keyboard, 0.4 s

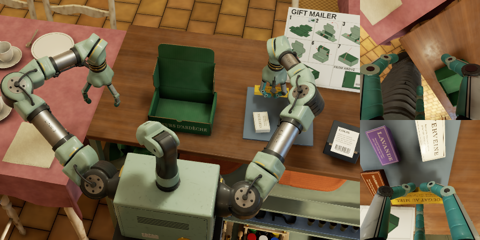R 313 1479 1275, 0 100 0, -77 0 64, 30, tips 0 -19 144, 12 1 143, -32 18 146. L -306 1381 1192, 1 100 0, 17 0 98, 99, tips 0 58 147, 50 -29 147, -50 -29 147. Base. Camera 1555, -2 79 61, 100 3 0

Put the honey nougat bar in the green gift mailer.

R> a53 r12 s39 q16 x15 index -1 1 0 middle -1 0 0
